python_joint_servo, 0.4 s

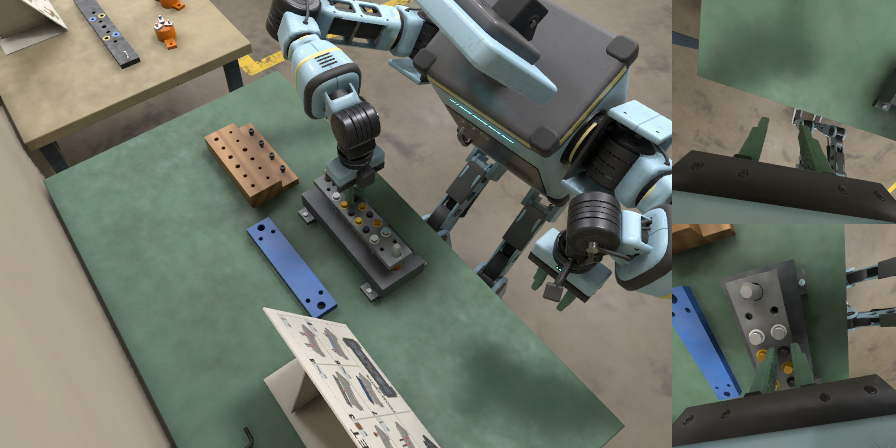R joints 148 27 -104 110 -69 82 -6, 447 -86 109, 0 0 -100, -99 10 0, 20. L joints 145 73 -85 126 112 -108 57, 371 333 173, 0 1 -100, 0 -100 -1, 42. Torso joints 341. Base. Camera 916 437 1028, -35 -44 -82, -76 65 -3
right.servo_j([2.574, 0.476, -1.811, 1.912, -1.197, 1.424, -0.109])
right.gripper.move(0.020)
left.servo_j([2.530, 1.267, -1.477, 2.204, 1.960, -1.884, 1.000])
left.gripper.move(0.042)
torso.move(0.341)
base.move(0.000, 0.000, 0.000)

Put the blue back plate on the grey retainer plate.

right.gripper.move(0.016)
